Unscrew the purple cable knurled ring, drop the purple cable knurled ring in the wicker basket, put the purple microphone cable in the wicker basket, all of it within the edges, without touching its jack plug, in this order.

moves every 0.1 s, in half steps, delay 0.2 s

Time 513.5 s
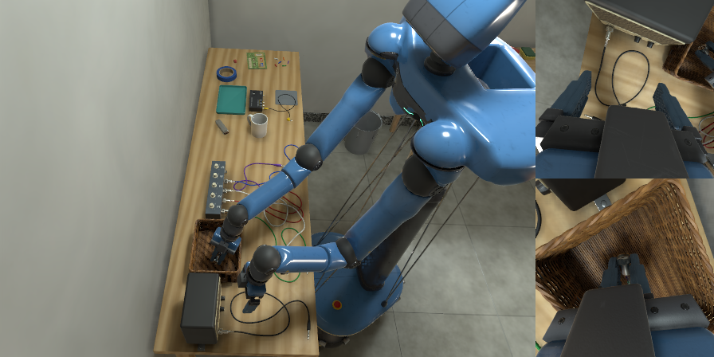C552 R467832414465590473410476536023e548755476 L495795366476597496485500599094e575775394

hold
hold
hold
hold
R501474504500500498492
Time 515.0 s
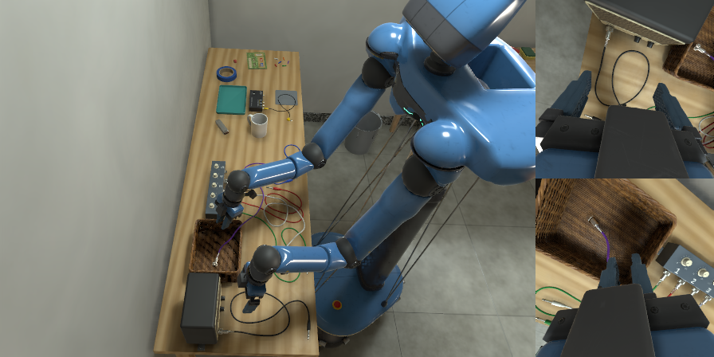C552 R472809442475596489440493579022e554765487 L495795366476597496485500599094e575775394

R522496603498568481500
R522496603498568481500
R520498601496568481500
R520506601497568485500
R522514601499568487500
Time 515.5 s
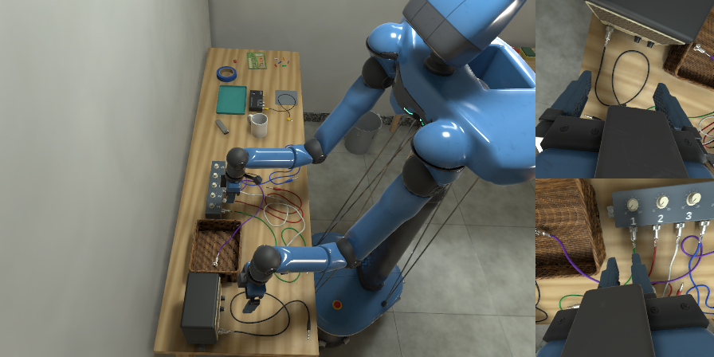C552 R478808469488599498498501600022e557770498 L495795366476597496485500599094e575775394

R520526599498568489500
R519536597497568493500
R519544595499568496500
R519548595500568498500
R519550595500568498500
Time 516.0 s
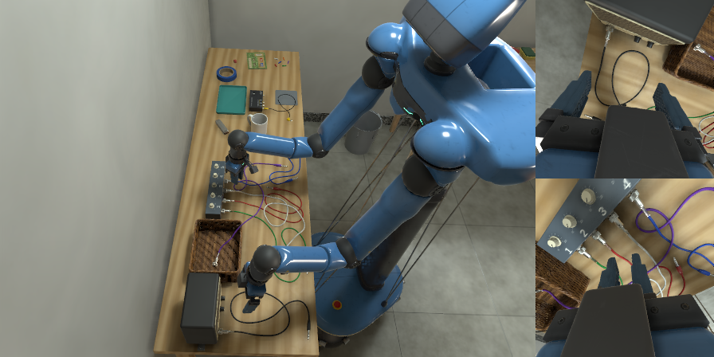C552 R483815496497600499559502581022e561774508 L495795366476597496485500599094e575775394

R520550593500568498500
R518544584500560498500
R515538571500550498500
R510528554500540500500
R508518537500528500500
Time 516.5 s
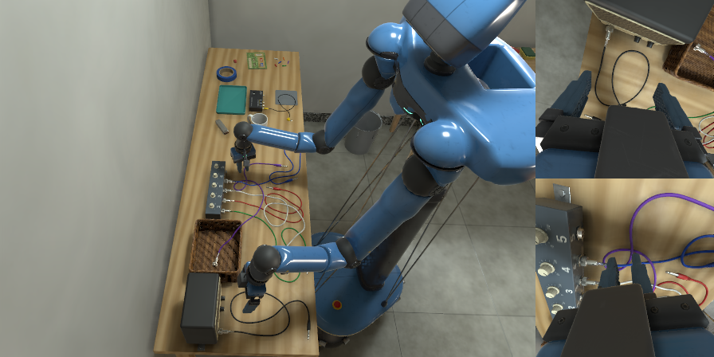C552 R488828521500600500595500532022e568777516 L495795366476597496485500599094e575775394

R504508519502514500500
hold
hold
R500500500
R500504500
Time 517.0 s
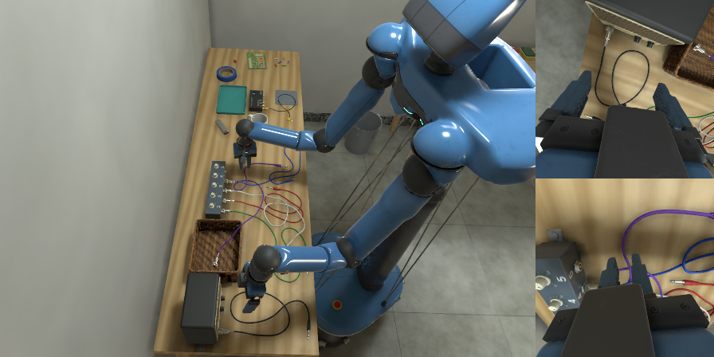C552 R490831528500600500599500514022e569777519 L495795366476597496485500599094e575775394

R502524500500498500500
R502544500500496500500
R502554500500496500500
R500552500500496500500
R500532500
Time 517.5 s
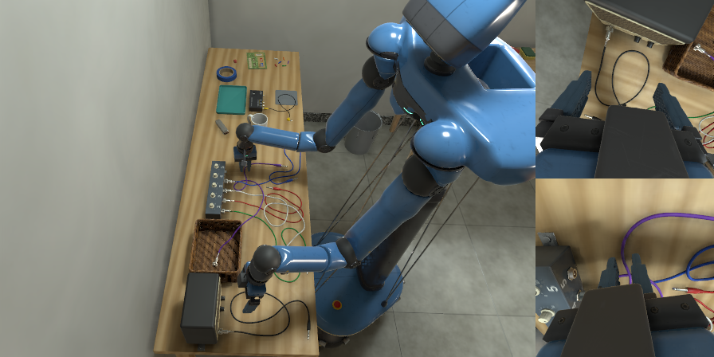C552 R490838528500600500599500516022e569777519 L495795366476597496485500599094e575775394

hold
hold
hold
R500500500500500500478
hold
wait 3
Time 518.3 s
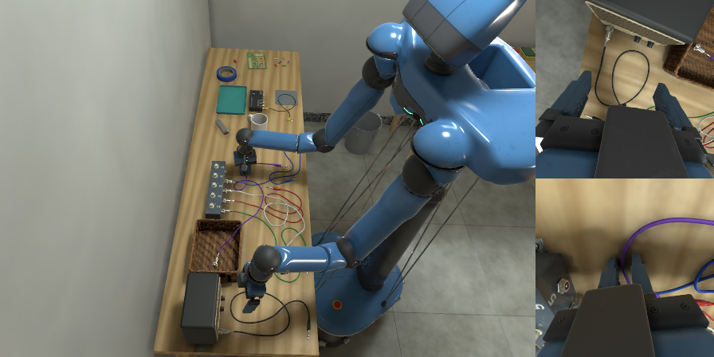C552 R490844528500600500598500518022e569777519 L495795366476597496485500599094e575775394

hold
hold
hold
R505488524500506500500
R509474549500514500500
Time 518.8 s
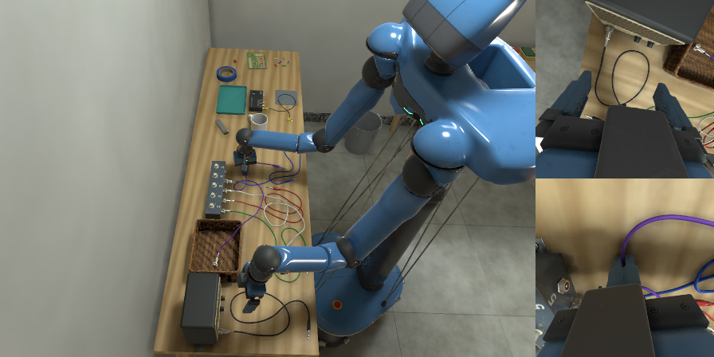C552 R490844528500600500598500518004e569777519 L495795366476597496485500599094e575775394

R512454573500522502500
R513436587502528502500
R508414582501530504500
R501400568502532509500
R493388548503530515500
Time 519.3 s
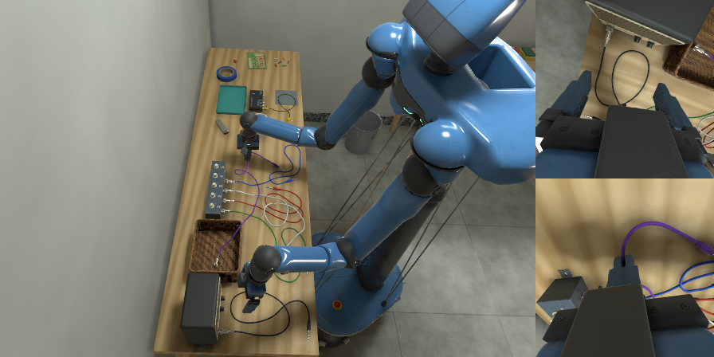C552 R493832544498600500600502500004e571777523 L495795366476597496485500599094e575775394

R486382527503526521500
R480378508504522528500
R477378495505520532500
R473378484504516538500
R471380473503514540500
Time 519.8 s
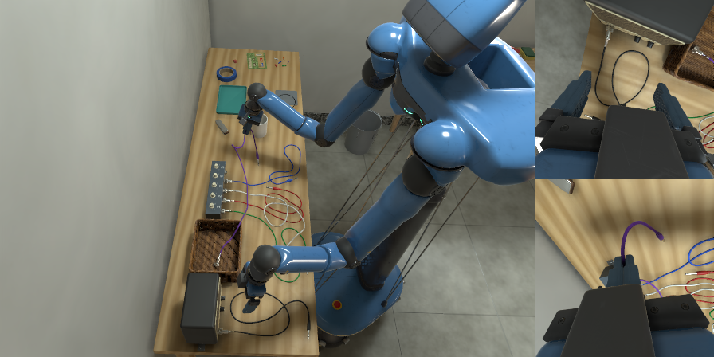C552 R489801553479598505594522475004e570777526 L495795366476597496485500599094e575775394

R472380463501510539500
R472382453499506539500
R474386443496504536500
R476392435494502534500
R477396429492498533500
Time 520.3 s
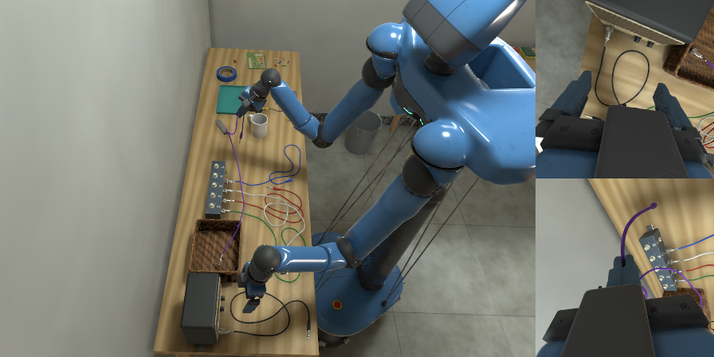C552 R482768544447584510578553466004e568776524 L495795366476597496485500599094e575775394

R479400423491496531500
R482404418489494528500
R485406412488494526500
R486410409484492523500
R489416405481492518500
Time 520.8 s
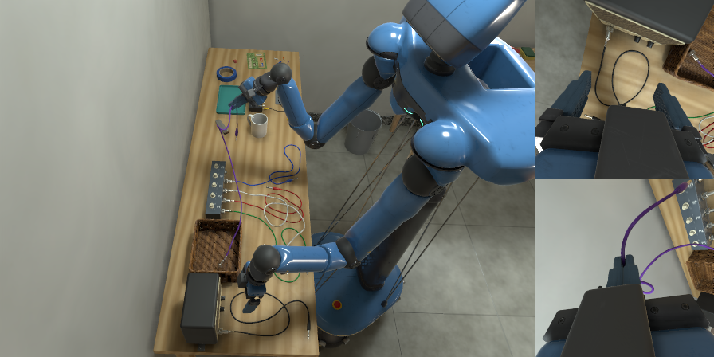C552 R477740523425566503560570463004e559773519 L495795366476597496485500599094e575775394

R492420402480492516500
R495424398478492514500
R495428394477490511500
R496432392475490509500
R498436391474490506500
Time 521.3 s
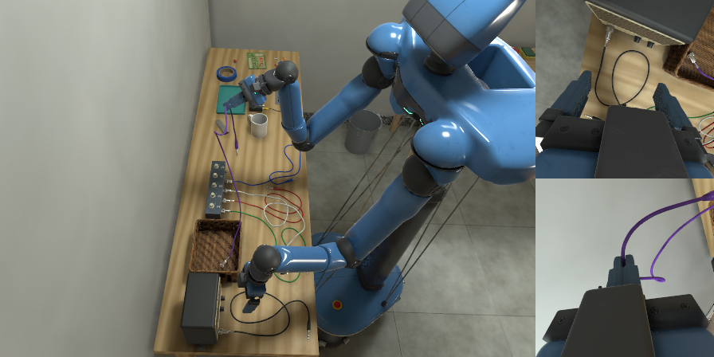C552 R474718496416552487552572453004e547765509 L495795366476597496485500599094e575775394

R501438387473490502500
R503442386475490501500
R503446386476488499500
R506452384477488495500
R506458382479490491500
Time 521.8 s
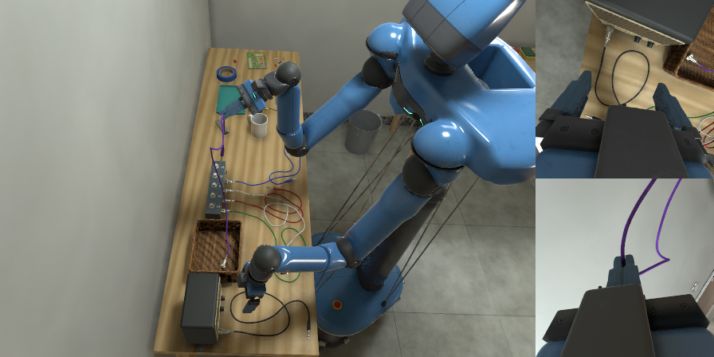C552 R474701465417545468555561442004e538754492 L495795366476597496485500599094e575775394

R509468379485490486500
R511476381488488483500
R511484396492490482500
R509490418494492482500
R507494442495494487500
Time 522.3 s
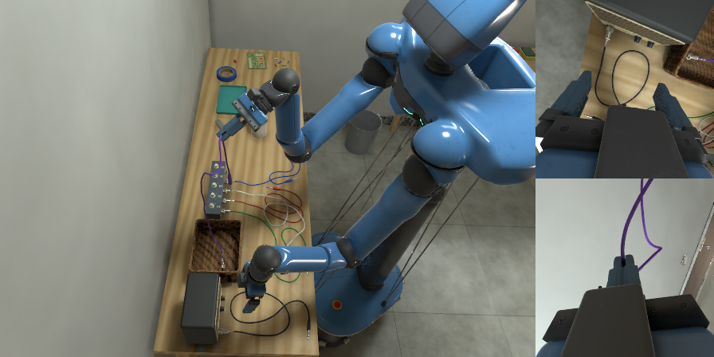C552 R476692433426548452567544440004e537742474 L495795366476597496485500599094e575775394

R505496462496496491500
R502498482
R501498496500498500500
R502500500
hold
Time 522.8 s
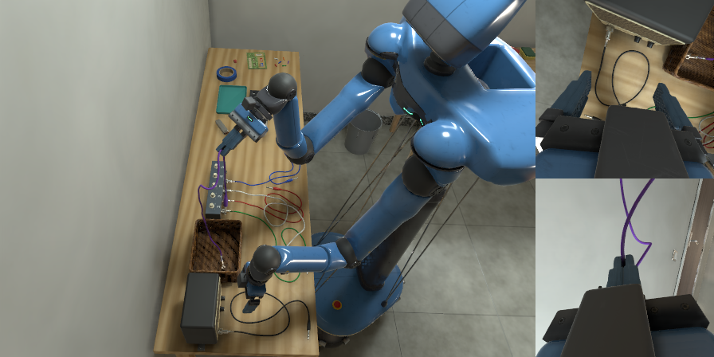C552 R477691420433553448573535442004e537735467 L495795366476597496485500599094e575775394

hold
hold
hold
hold
hold
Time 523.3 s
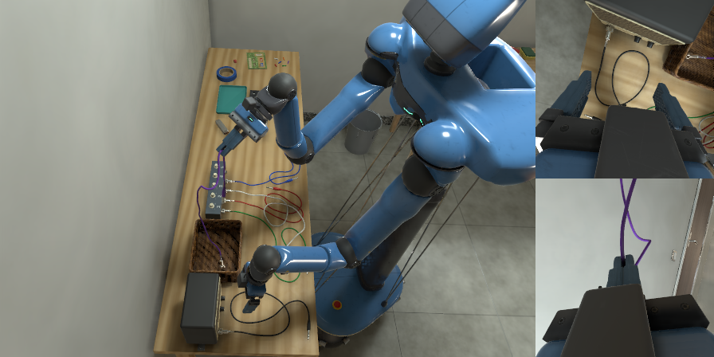C552 R477691420433553448573536442004e537736467 L495795366476597496485500599094e575775394

hold
hold
hold
R500522500511492505500
R500548500525480508500
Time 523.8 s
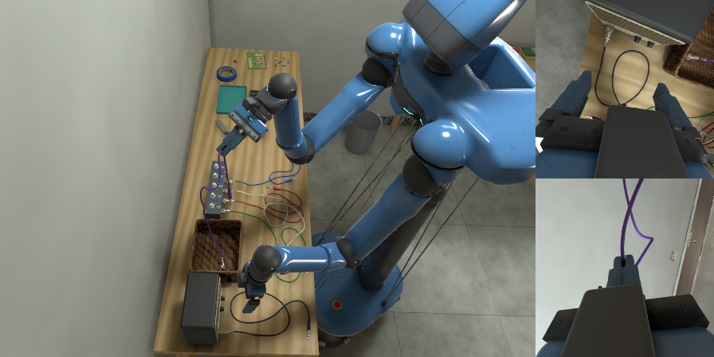C552 R477691420433553448573536442004e537736467 L495795366476597496485500599094e575775394

R500574500539470511500
R500590502550462515500
R502592502555454521500
R502586502556448523500
R502574502556442525500
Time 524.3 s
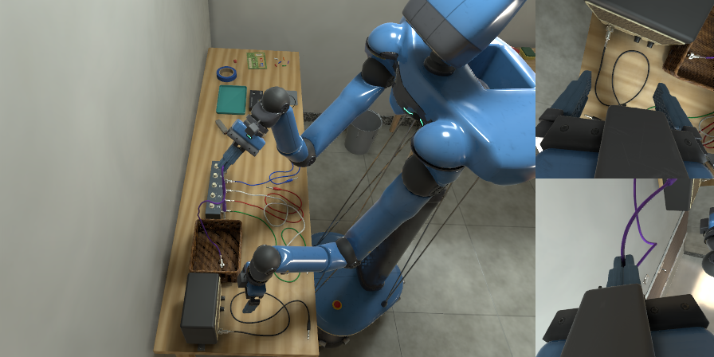C552 R477709420440563451579558478004e540742470 L495795366476597496485500599094e575775394

R502562502553436527500
R502554502551436526500
R502550502550434526500
R501550504550434526500
R499548504550434526500
